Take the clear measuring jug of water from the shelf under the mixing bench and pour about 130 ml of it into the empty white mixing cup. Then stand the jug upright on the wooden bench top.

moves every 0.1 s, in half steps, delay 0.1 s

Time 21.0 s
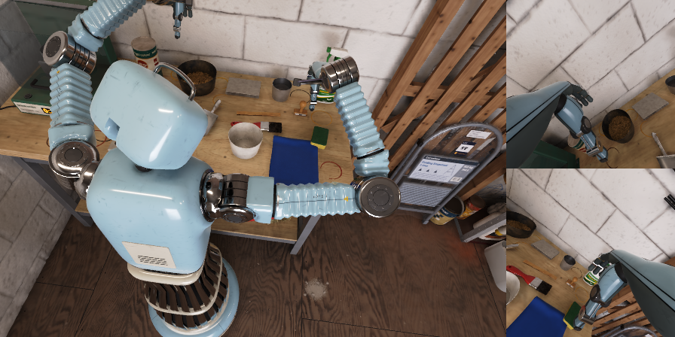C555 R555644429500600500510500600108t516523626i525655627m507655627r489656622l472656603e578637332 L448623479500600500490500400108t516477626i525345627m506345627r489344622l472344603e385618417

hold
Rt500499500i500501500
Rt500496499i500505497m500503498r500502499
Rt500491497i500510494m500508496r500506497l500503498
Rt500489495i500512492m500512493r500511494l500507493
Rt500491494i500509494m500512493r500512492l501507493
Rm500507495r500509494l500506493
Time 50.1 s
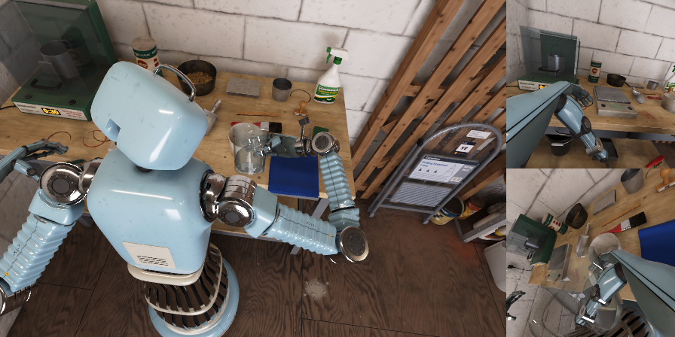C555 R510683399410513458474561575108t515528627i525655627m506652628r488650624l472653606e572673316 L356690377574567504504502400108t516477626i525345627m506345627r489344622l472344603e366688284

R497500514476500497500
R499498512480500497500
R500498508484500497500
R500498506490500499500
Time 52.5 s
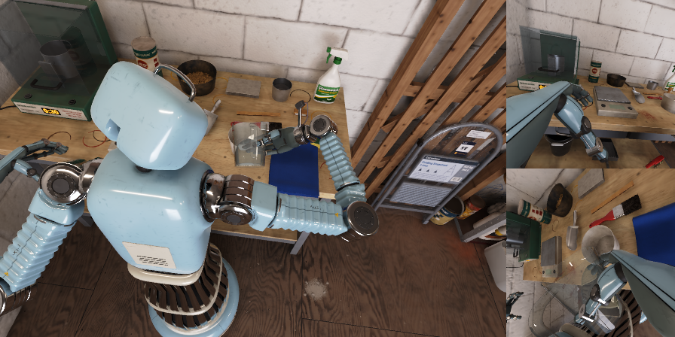C555 R510682403411504456475578557108t516528627i524655627m506653628r488650624l472653606e576664327 L356690377574567504504502400108t516477626i525345627m506345627r489344622l472344603e366688284

hold
hold
hold
hold
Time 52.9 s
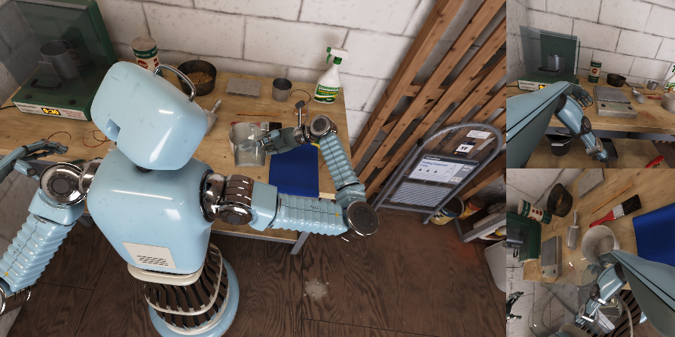C555 R510682403411504456475578557108t516528627i524655627m506653628r488650624l472653606e576664327 L356690377574567504504502400108t516477626i525345627m506345627r489344622l472344603e366688284

hold
hold
hold
hold
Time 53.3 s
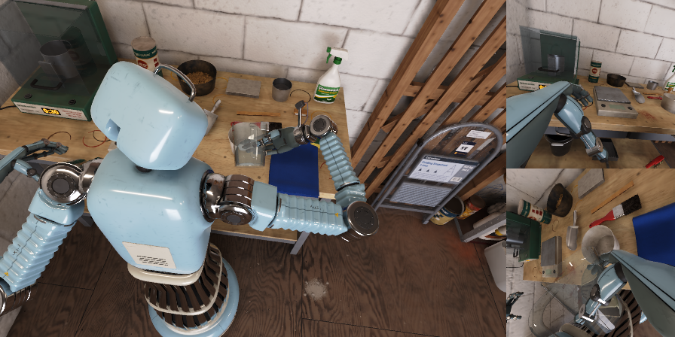C555 R510682403411504456475578557108t516528627i524655627m506653628r488650624l472653606e576664327 L356690377574567504504502400108t516477626i525345627m506345627r489344622l472344603e366688284

hold
hold
hold
Rt500513502i500491503r501496501
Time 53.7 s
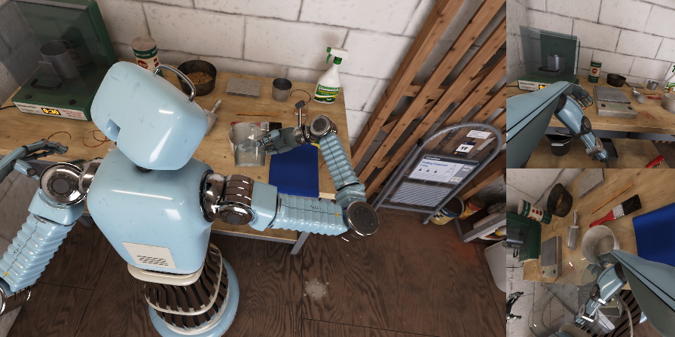C555 R510682403411504456475578557108t516528627i524655627m506653628r488650624l472653606e576664327 L356690377574567504504502400108t516477626i525345627m506345627r489344622l472344603e366688284

hold
hold
hold
hold
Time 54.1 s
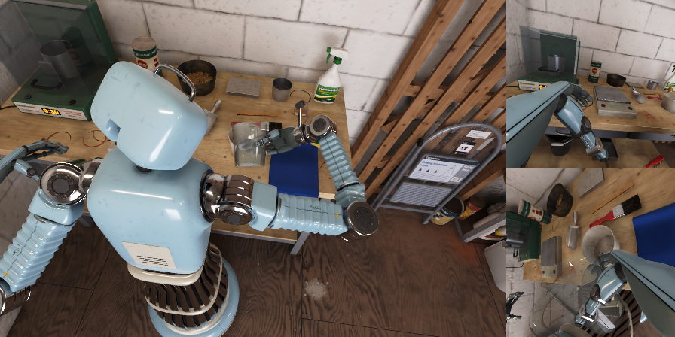C555 R510682403411504456475578557108t516528628i524655626m506653628r489650623l472653606e576664327 L356690377574567504504502400108t516477626i525345627m506345627r489344622l472344603e366688284

hold
hold
hold
hold
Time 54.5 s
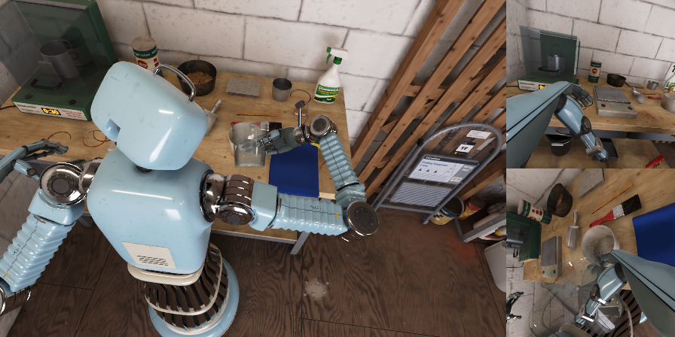C555 R510682403411504456475578557108t516528628i524655626m506653628r489650623l472653606e576664327 L356690377574567504504502400108t516477626i525345627m506345627r489344622l472344603e366688284

hold
hold
hold
hold
